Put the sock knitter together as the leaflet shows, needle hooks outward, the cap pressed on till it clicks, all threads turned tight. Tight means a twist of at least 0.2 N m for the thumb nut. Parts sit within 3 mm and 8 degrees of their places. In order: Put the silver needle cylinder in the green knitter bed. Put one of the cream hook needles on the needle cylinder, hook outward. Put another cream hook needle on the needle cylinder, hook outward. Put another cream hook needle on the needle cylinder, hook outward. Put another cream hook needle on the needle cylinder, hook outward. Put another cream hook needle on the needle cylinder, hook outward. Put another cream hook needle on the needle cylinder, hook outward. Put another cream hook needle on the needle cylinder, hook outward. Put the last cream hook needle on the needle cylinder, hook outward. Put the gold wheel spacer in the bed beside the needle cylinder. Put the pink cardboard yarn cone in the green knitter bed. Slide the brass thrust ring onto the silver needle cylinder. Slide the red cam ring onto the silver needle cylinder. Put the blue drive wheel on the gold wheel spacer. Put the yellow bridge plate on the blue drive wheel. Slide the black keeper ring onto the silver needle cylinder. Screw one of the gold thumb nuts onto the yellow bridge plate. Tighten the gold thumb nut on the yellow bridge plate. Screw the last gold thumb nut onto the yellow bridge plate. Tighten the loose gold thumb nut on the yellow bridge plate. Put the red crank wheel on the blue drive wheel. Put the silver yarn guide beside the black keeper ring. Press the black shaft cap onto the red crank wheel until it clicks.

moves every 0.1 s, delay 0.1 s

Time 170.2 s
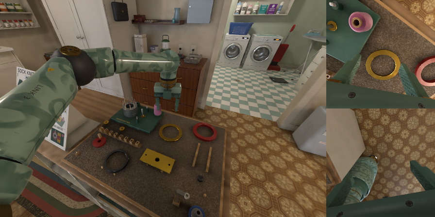C537 R610559258499600500591501459110e628524191 L506590366500600500599500489103e444523329

L509533488500504500500
L509537488500504500500
L507530490
L504519493500502500500
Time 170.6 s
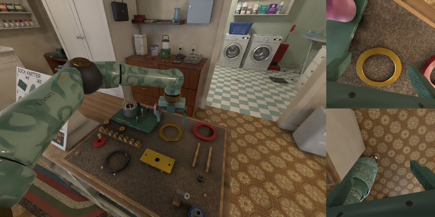C537 R610559258499600500591501459110e628524191 L510605360500600500599500484109e446531330

L502510496
hold
hold
hold
L499505500
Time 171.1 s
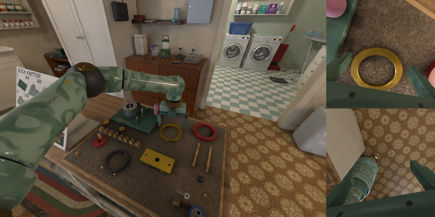C537 R610559258499600500591501459110e628524191 L510607360500600500598500483109e447532330

L499511500
L499509498
L499505496
L498501494
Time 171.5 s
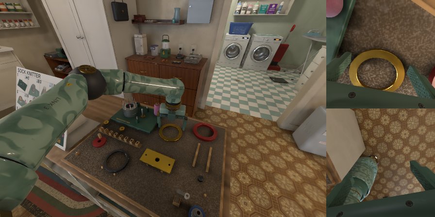C537 R610559258499600500591501459110e628524191 L510611359500600500598500483109e447534330

L498500493
L498499493
L499500494
hold
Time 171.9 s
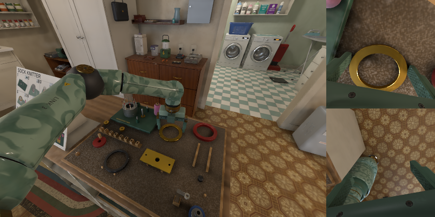C537 R610559258499600500591501459110e628524191 L509611356500600500598500483110e445533330

hold
hold
L500499499500500499490
L500499499500500499490
L500499499500499500490
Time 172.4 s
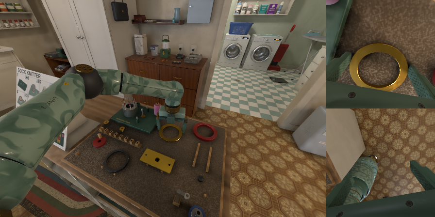C537 R610559258499600500591501459110e628524191 L509611356501600500598499482110e445533330

hold
hold
hold
L499496500
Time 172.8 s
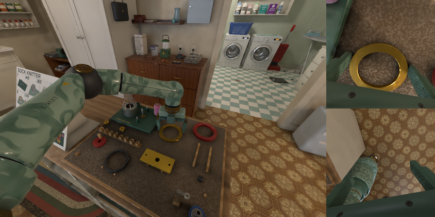C537 R610559258499600500591501459110e628524191 L509611356501600500599499483109e445533330

L499489500
L497479501
L493471503
L487464507499500500500
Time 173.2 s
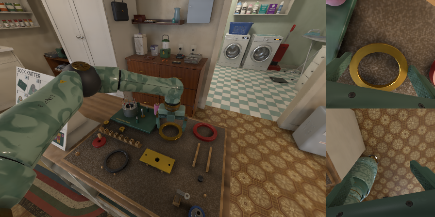C537 R610559258499600500591501459110e628524191 L508605356501600500599499483109e442529330

L482457511e487477496
L480460513499500500500e488479496
L479470513499500500500
L474480516498500501500
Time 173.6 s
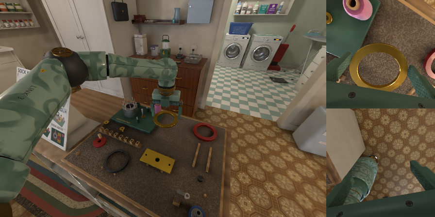C537 R610559258499600500591501459110e628524191 L502591361501600499599499483109e438523328

L466485522498500501500
L458488526498500500500
L455490527498500500500
L454494529498500501500
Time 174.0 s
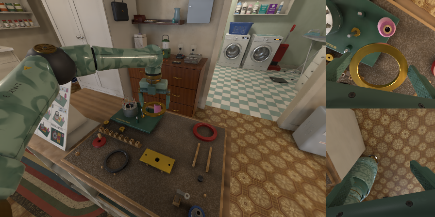C537 R610559258499600500591501459110e628524191 L487584370500600496599499483109e430522327

L454497530498500501500
L455499528
L456499527499500501500
L464500522499500501500
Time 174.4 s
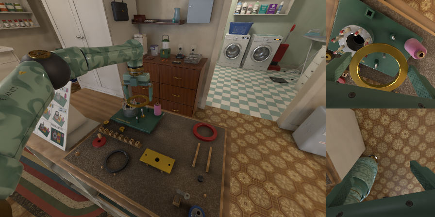C537 R610559258499600500591501459110e628524191 L465582385500600493599499483109e427526327

L476502515
L487503509
L495501503500500501500
hold
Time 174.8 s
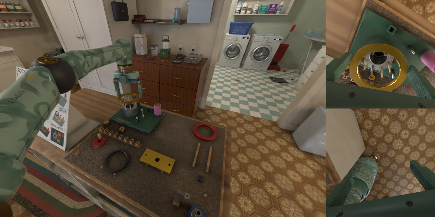C537 R610559258499600500591501459110e628524191 L455583391499600492599499483109e428528328

hold
hold
hold
L500505499
L500512499
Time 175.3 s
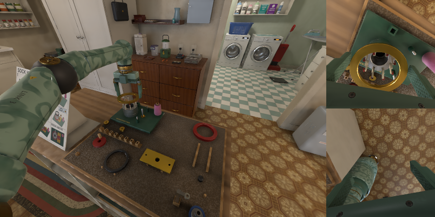C537 R610559258499600500591501459110e628524191 L455584392498600492599500483109e429529328

L500517500
L500517500e501506500
L500513499e501503501
L500508499
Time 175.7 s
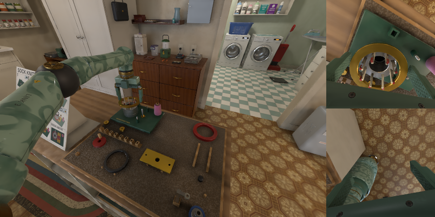C537 R610559258499600500591501459110e628524191 L455591392498600492599500483109e429532329

hold
hold
hold
hold
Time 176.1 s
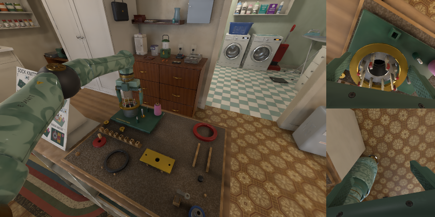C537 R610559258499600500591501459110e628524191 L455594392499600492599500483109e429533329

hold
L499500499
L499501499
L500502499499500500500
L500501499
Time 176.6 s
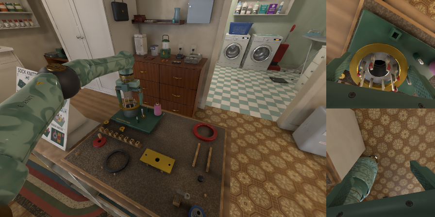C537 R610559258499600500591501459110e628524191 L455595392499600492599500483109e429533329

L500500498500500500500
L500499497501500499500
L499498498503500499500
L499499499505500499500
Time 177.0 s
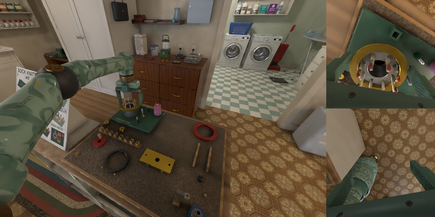C537 R610559258499600500591501459110e628524191 L455595391499600494599500483109e426533328

L500500499505500499500
L500500499504500499500
L500501500
L500501500
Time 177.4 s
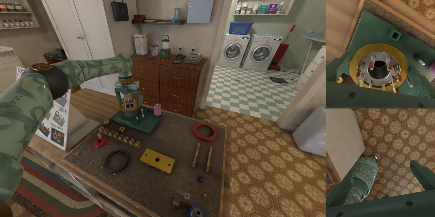C537 R610559258499600500591501459110e628524191 L455596391500600500599500483109e422532327

L500500499
L500499499
hold
hold
L500504499
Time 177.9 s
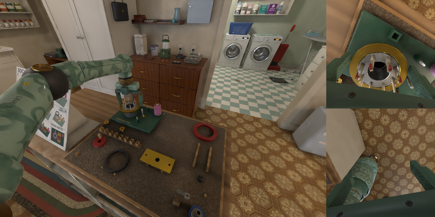C537 R610559258499600500591501459110e628524191 L455597391501600500599499483109e422533327

L500509499
L499510499
L500509500
L500510499
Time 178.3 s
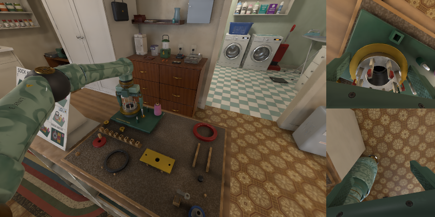C537 R610559258499600500591501459110e628524191 L455602391501600500599499483109e422535327

L499510499
L499510500
L500509499
L500505499
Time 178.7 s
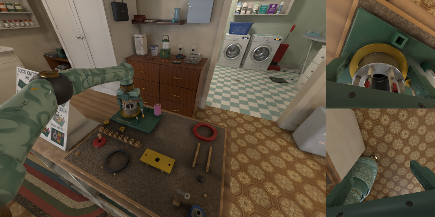C537 R610559258499600500591501459110e628524191 L455606391501600500599499483109e422537328

hold
hold
hold
hold
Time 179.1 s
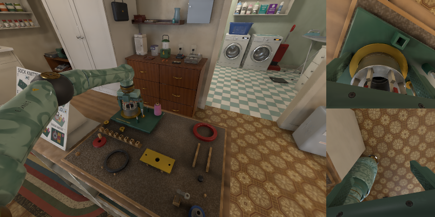C537 R610559258499600500591501459110e628524191 L455607391501600500598499483109e423538328

L500500499501500500510
hold
L499499501
L500498504
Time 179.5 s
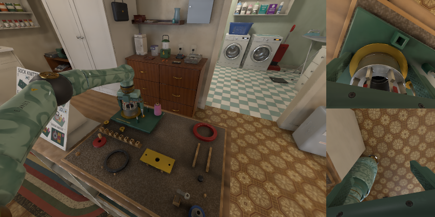C537 R610559258499600500591501459110e628524191 L455607392500600501598500483110e422538328

L501492505
L500484502
L500474500
L500465500
